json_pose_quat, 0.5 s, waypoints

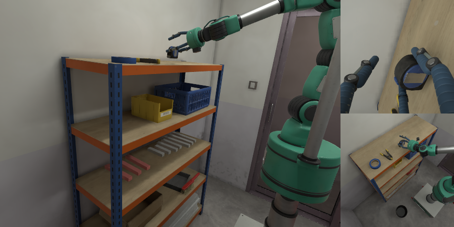R 754 246 792, 95 -3 -30, -17 -87 -47, 80. Camera 35 1234 751, 55 -78 -29, -80 -59 7
{"arm": {"position": [0.754, 0.246, 0.792], "rotation": [0.144, -0.776, 0.216, -0.575], "gripper": 0.080}}

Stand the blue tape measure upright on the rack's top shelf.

{"arm": {"position": [0.766, 0.247, 0.763], "rotation": [0.145, -0.774, 0.215, -0.577], "gripper": 0.060}}
